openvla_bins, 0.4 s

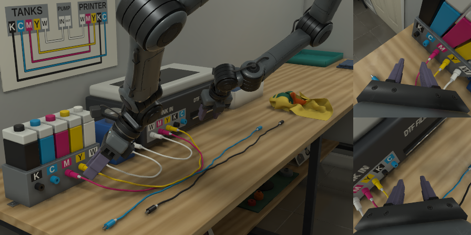R 109 -9 1598, -21 55 81, 95 -9 30, 42. L -212 129 1154, -64 73 21, -4 -31 95, 42. Base. Camera 570, 0 -95 -30

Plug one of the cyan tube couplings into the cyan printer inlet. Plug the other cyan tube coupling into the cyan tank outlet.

175 124 151 129 183 147 115 146 137 109 128 70 110 115 128 128 128
